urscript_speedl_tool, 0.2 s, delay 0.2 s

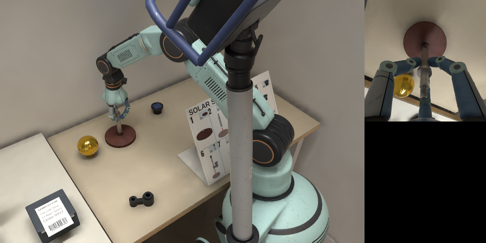R -243 904 1035, 0 100 0, 69 0 -72, 13, tips 0 -16 145, 12 7 146, -12 7 146. Base. Camera 1020, 1 67 74, 100 -2 0

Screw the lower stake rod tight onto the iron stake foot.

speedl(in_tool([-0.001, 0.001, 0.002, 0.01, 0.00, 2.20]), a=5)
rq_move(255)
set_thumb([0.000, 0.006, -0.001])
set_index([-0.006, 0.002, -0.002])
set_middle([0.008, -0.004, -0.002])
set_base([0.000, 0.000, 0.00])
